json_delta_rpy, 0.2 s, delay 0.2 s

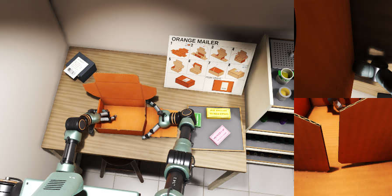R 555 -113 24, 3 91 -41, 100 -1 4, 126, tips 0 -97 130, 12 96 133, -12 96 133. L 572 104 17, 60 -32 -73, 17 95 -28, 41, tips 0 20 131, 12 -70 139, -12 -7 126. Base. Camera 41 -193 1398, 42 5 -91, 12 -99 0

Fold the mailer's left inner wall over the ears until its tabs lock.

{"right": {"position": {"x": -10.3, "y": -1.1, "z": 4.2}, "rotation": {"roll": -1.6, "pitch": 0.4, "yaw": 0.4}, "thumb": {"thumb_x": 0.0, "thumb_y": -1.0, "thumb_z": -1.0}}, "left": {"grip": 0.20}}
